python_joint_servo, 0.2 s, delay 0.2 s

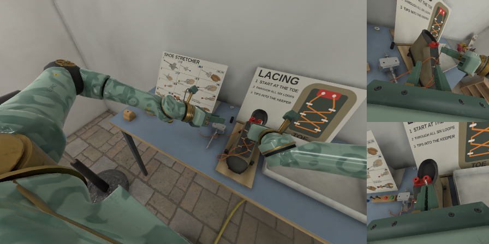R joints 103 16 -122 104 39 -74 136, 590 -18 180, 85 19 -49, 19 -98 -6, 3. L joints 92 58 -112 115 -13 -13 123, 530 133 194, 61 -70 -37, -59 -71 38, 30. Torso joints 336. Base. Camera 134 45 573, 58 37 -72, 54 -84 0
right.servo_j([1.793, 0.278, -2.128, 1.810, 0.675, -1.292, 2.378])
right.gripper.move(0.003)
left.servo_j([1.607, 1.017, -1.959, 2.015, -0.224, -0.220, 2.149])
left.gripper.move(0.030)
torso.move(0.336)
base.move(0.000, 0.000, 0.000)

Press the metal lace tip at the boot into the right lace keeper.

right.servo_j([1.791, 0.492, -2.107, 1.812, 0.228, -0.743, 2.277])
right.gripper.move(0.000)
left.servo_j([1.707, 0.751, -1.975, 1.883, -0.030, -0.325, 2.166])
